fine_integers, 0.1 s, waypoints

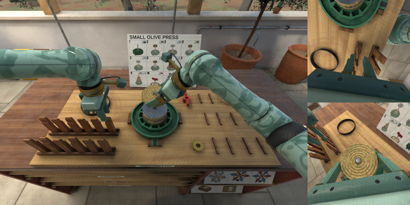R 499 -11 198, 31 57 -77, 88 -47 0, 105. L 428 179 166, -1 0 -100, -100 0 1, 26. Base. Head 0 48. Camera 138 0 552, 67 0 -74, 0 -100 0
49904,-1109,19791,-22839,-13696,-8341,10528,42802,17943,16557,22191,-22152,-28,2631,0,0,0,-13,8367

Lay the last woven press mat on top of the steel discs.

49841,-1176,14389,-22725,-13694,-8377,9536,42976,17946,14188,22160,-22115,-5,2631,-9,2,6,124,8371
